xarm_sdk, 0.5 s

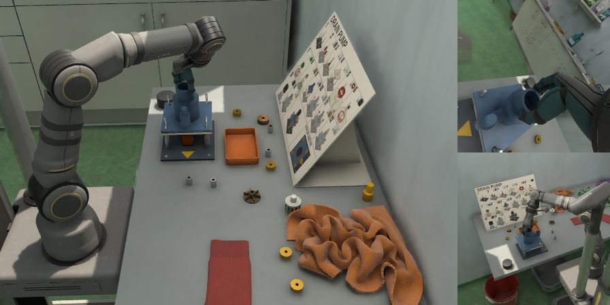R 321 303 157, 0 1 -100, -52 86 1, 41, tips 13 12 104, 18 66 105, 4 65 105. Base. Camera 410 -754 809, 1 77 -63, 100 -3 -1
arm.set_servo_cartesian([321.2, 302.8, 157.2, 179.5, 0.2, -148.8])
arm.set_gripper_position(428)
arm.move_thumb(12.9, 12.0, 104.4)
arm.move_index(18.1, 65.8, 105.1)
arm.move_middle(3.5, 64.6, 105.0)
base.move(0.0, 0.0, 0.0)

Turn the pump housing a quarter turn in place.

arm.set_servo_cartesian([320.9, 302.7, 157.0, 179.6, 0.2, -148.8])
arm.set_gripper_position(455)
arm.move_thumb(12.7, 11.1, 104.4)
arm.move_index(17.9, 67.0, 105.1)
arm.move_middle(3.3, 65.8, 104.9)
